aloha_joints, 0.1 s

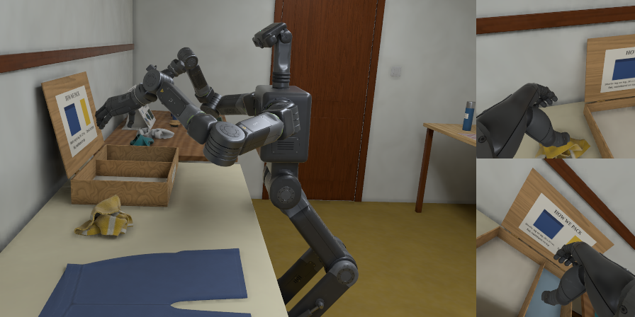R joints 72 49 -31 115 55 -104 40, 486 -271 1189, 18 -1 -98, 98 1 18, 70, tips 15 4 124, 21 89 125, 4 89 126, -13 90 122, -28 92 108. L joints 79 55 -54 105 67 -67 68, 555 197 1169, 20 -52 -83, -98 -18 -13, 70, tips 15 -4 124, 21 -89 126, 4 -89 125, -13 -90 121, -28 -91 108. Torso joints 324. Base. Camera 277 1745 1447, -8 -97 -24, -100 7 5
[1.381, 0.957, -0.948, 1.841, 1.173, -1.169, 1.179, 0.73, 0.015, -0.004, 0.124, 0.021, -0.089, 0.126, 0.004, -0.089, 0.125, -0.013, -0.090, 0.121, -0.028, -0.091, 0.108, 1.254, 0.859, -0.540, 2.010, 0.967, -1.813, 0.692, 0.73, 0.015, 0.004, 0.124, 0.021, 0.089, 0.125, 0.004, 0.089, 0.126, -0.013, 0.090, 0.122, -0.028, 0.092, 0.108, 0.324, 0.000, 0.000, 0.000]

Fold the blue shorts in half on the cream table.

[1.470, 0.950, -0.978, 1.865, 1.195, -1.320, 1.099, 0.72, 0.015, -0.005, 0.124, 0.021, -0.089, 0.126, 0.004, -0.089, 0.125, -0.013, -0.090, 0.121, -0.027, -0.092, 0.109, 1.303, 0.853, -0.591, 1.994, 0.994, -1.823, 0.720, 0.72, 0.015, 0.004, 0.124, 0.021, 0.089, 0.125, 0.004, 0.089, 0.126, -0.013, 0.090, 0.122, -0.028, 0.091, 0.108, 0.323, 0.000, 0.000, 0.000]
